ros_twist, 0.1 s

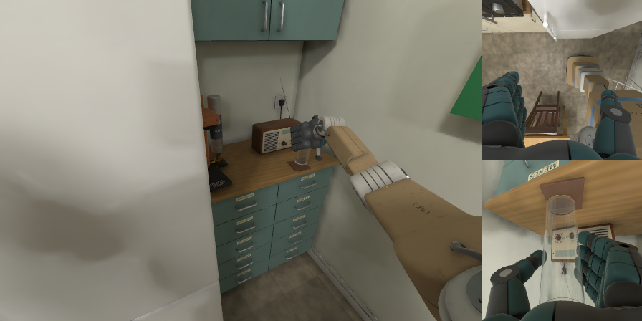R 775 -708 151, 74 -31 -60, 38 92 0, 61, tips 0 -46 180, 43 41 183, 14 41 183, -14 41 183, -43 41 183. L 281 337 459, 0 0 -100, 0 -100 0, 156, tips 0 97 180, 43 -93 183, 14 -93 183, -14 -93 183, -43 -93 183. Camera 103 -41 577, 77 -37 -52, -43 -90 0

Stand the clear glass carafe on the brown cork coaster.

right_twist: {linear: {x: 0.000, y: 0.000, z: 0.000}, angular: {x: 0.00, y: 0.00, z: 0.00}}
right_gripper: {position: 0.046}
right_thumb: {thumb_x: 0.000, thumb_y: 0.000, thumb_z: 0.000}
right_index: {index_x: 0.000, index_y: 0.000, index_z: 0.000}
right_middle: {middle_x: 0.000, middle_y: 0.000, middle_z: 0.000}
right_ring: {ring_x: 0.000, ring_y: 0.000, ring_z: 0.000}
right_little: {little_x: 0.000, little_y: 0.000, little_z: 0.000}
left_twist: {linear: {x: -0.003, y: 0.002, z: 0.000}, angular: {x: 0.00, y: 0.00, z: 0.00}}
left_gripper: {position: 0.156}
left_thumb: {thumb_x: 0.000, thumb_y: 0.000, thumb_z: 0.000}
left_index: {index_x: 0.000, index_y: 0.000, index_z: 0.000}
left_middle: {middle_x: 0.000, middle_y: 0.000, middle_z: 0.000}
left_ring: {ring_x: 0.000, ring_y: 0.000, ring_z: 0.000}
left_little: {little_x: 0.000, little_y: 0.000, little_z: 0.000}
